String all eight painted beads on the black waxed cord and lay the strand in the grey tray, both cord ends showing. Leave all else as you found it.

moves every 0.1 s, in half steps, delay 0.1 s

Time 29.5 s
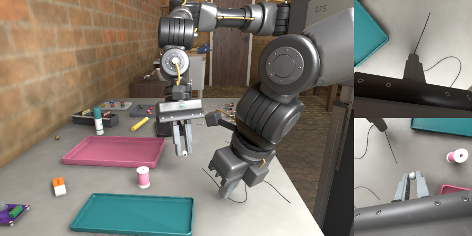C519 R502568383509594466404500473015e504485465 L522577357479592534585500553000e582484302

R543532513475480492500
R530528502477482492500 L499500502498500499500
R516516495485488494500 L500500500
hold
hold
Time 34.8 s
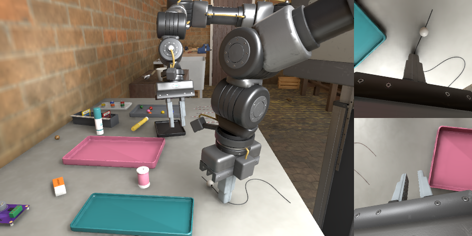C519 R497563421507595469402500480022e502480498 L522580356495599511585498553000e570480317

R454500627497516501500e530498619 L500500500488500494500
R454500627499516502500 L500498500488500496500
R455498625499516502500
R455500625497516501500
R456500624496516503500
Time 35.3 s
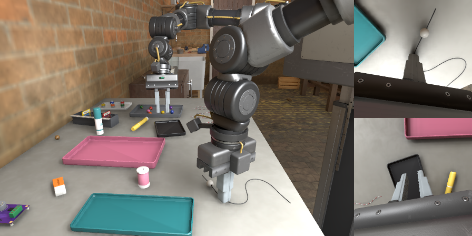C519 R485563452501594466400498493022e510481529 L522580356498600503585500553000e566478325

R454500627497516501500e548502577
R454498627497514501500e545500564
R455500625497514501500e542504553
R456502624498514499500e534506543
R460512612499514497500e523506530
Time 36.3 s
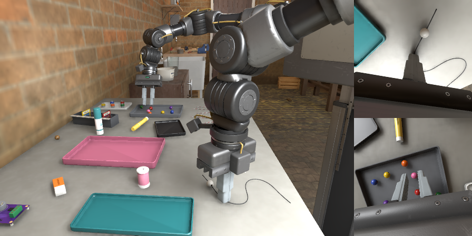C519 R465571507494593463401500516022e525486553 L522580356498600503585500553000e566478325

R500500500500502500500
hold
hold
R502514501504498500500
R502528501507498499500
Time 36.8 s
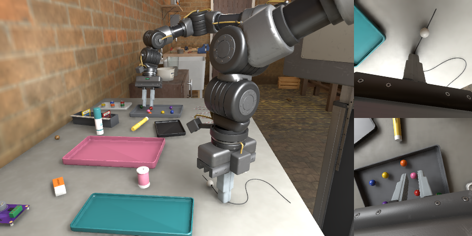C519 R465573507494593463401500516022e525487553 L522580356498600503585500553000e566478325

R502530501
R500522500503500499500
R502512501
R500504500500500500488
hold
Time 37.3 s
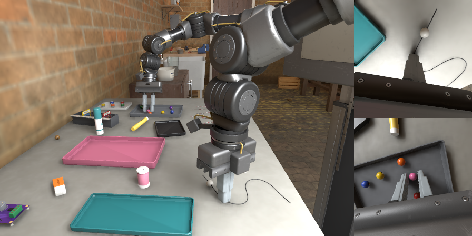C519 R465579507495594466401500516022e523489551 L522580356498600503585500553000e566478325

hold
hold
R501496498
R503478495
R505454487
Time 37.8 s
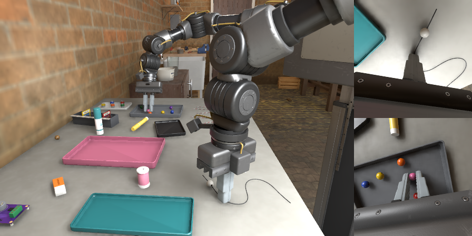C519 R465579507495594466401500516015e523489551 L522580356498600503585500553000e566478325

R512434468500498500500
R520426445502494501500
R530446416501490503500e492474489
R536474392499486502500e480480474
R541494382498484499500
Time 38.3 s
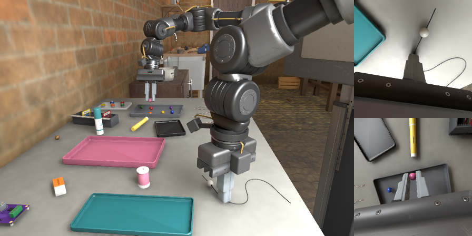C519 R470563493495594466401498511015e524483551 L522580356498600503585500553000e566478325

R542498380496484498500
R544498381495484497500
R543500383495484497500
R544498381493484496500
R542498380493484496500e462498430
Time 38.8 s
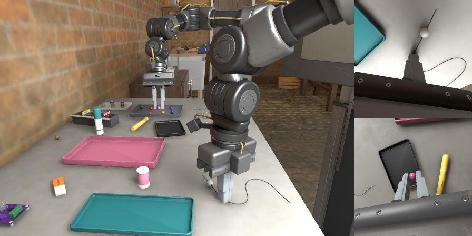C519 R482563461502593463400500496015e514482538 L522580356498600503585500553000e566478325

R541500382493482496500e464498427
R543500383493482496500e466504417
R545498384493484496500e470508419
R544496381491484495500e473506414
R542498380491484495500e477508405
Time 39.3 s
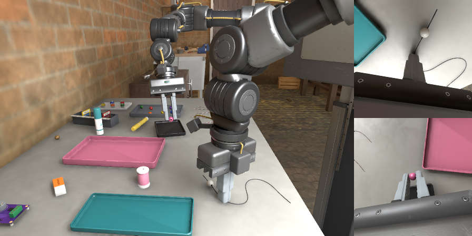C519 R494563429511590458402503480015e505483517 L522580356498600503585500553000e566478325

R542498380492484498500
R543500383492486498500
R541504386494486499500
R538524393493486501500
R533546407492488503500e500534414
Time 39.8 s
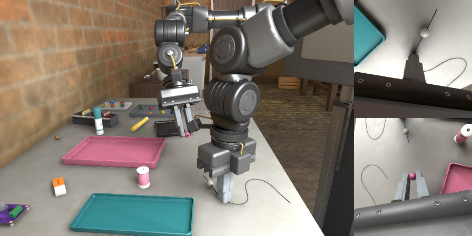C519 R505563398520587455406504466015e501486491 L522580356498600503585500553000e566478325

R522562440494488503500
R510564472495490504500
R503552490496494503500
R500532496
R501514498
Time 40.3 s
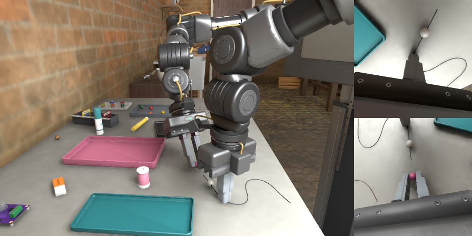C519 R509578386522585453409500458015e502496477 L522580356498600503585500553000e566478325

hold
hold
R500500500
R500500500502500501500
R501500498505500503500
R503500495509502505500
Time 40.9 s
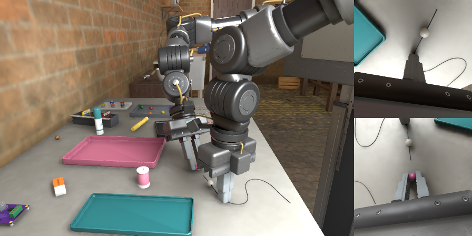C519 R510579386522586453409500458015e502497476 L522580356498600503585500553000e566478325

R503500490516502508500
R505500487522502509500
R506500485524504510500
R505500487524504510500
R505500491520502508500
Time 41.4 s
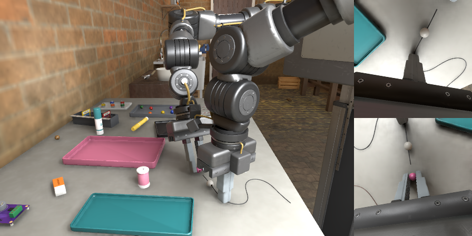C519 R510579383516592465409500460015e505492464 L522580356498600503585500553000e566478325

R503500495512502506500
R502500496
R500500500502500501500
hold
hold
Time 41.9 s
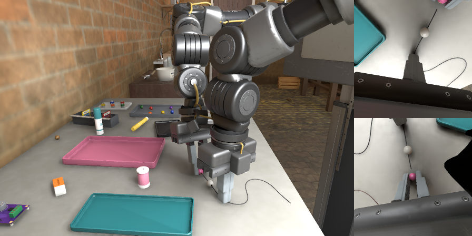C519 R511579381509597476408499461015e507490455 L522580356498600503585500553000e566478325

R503500495498500499500
R506500489
R506500488498500499500
R506500485498500499500 L500500500502500501500
R507500481496500498500 L500500500512500504500
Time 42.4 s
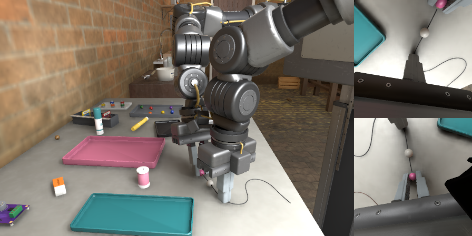C519 R512579380510596475408500461015e508490454 L522580356498600503585500553000e566478325

R510500476493500496500 L500498500522500509500
R512500472492500498500 L501498498528500512500
R512498472492500498500e502504492 L501498498526500511500
R507498483e503498495 L500498500517502507500
hold
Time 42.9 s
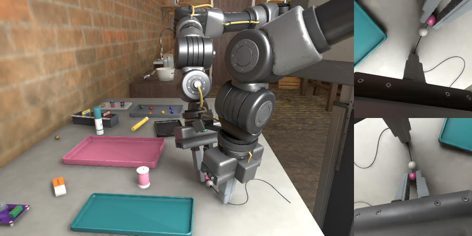C519 R515580373512595470408500461015e509492452 L522580356491598520585497553000e573481313

R499500502498500499500
R499500502
hold
L502500501
L499500506
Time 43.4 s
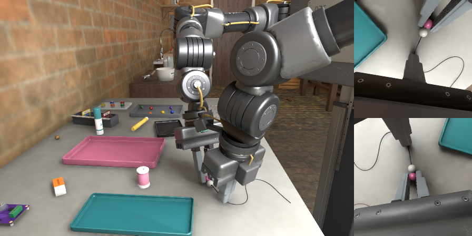C519 R515579373513594469408500461015e509492452 L521580356490597523585496552000e574482312

L494500515
L493500517
R499500502500500500510 L494500515
R500500500500500500507
hold
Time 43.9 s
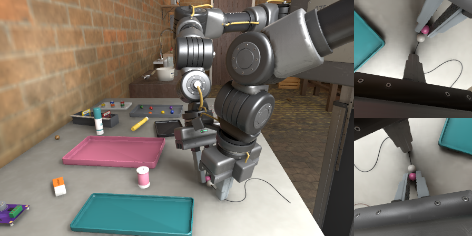C519 R515579373513594469408500461015e509492452 L520580359490597523585496552000e573482314

hold
R502496501
R501476503
R496452507
R491430527500502500500
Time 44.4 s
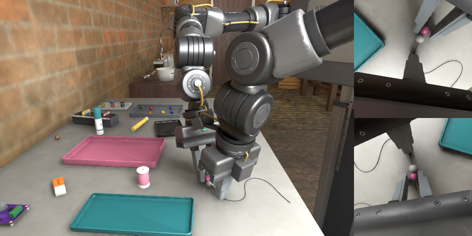C519 R515578373513594469408500461022e509491452 L520580360490597523585496552000e573482314

R486424553501504498500
R475446586502508496500e476460585
R467474611502512496500e474474610
R461492622501514498500 L499500502495500497500
R459500625501516498500 L499500502489498494500
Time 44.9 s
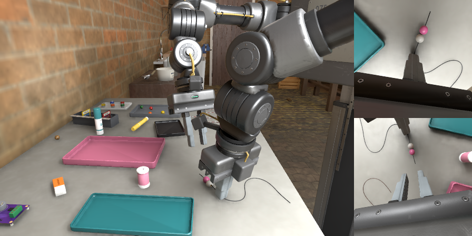C519 R509563390512594469406501467022e503480471 L520580359490597523585496552000e573482314

R461502622501516498500 L499500502487498495500
R461500622500516500500 L500500500485500494500
R461500622501516503500e511496621 L501500498485500494500
R460500624501516503500e520492617 L500500500485500494500
R461500622499516502500e528500616 L502500501488500494500
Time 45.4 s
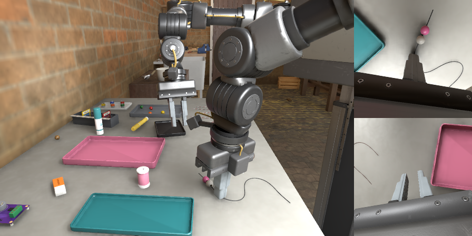C519 R498563423507594467402500481022e502481504 L520580359495599512585498553000e568480321

R461500622499518502500e535502611 L502500501488500494500
R460500621499518502500
R462500620499516502500
R462498620499516502500
R461500622498516504500
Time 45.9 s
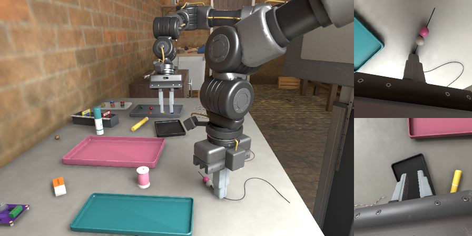C519 R488563452500594465400499496022e512482534 L520580360499600503585499553000e565479327

R460500619496516503500e553504575 L500500500
R460500619497516501500e550504564
R460498619497516501500e548504559
R461500622498518499500
R461502622498516499500
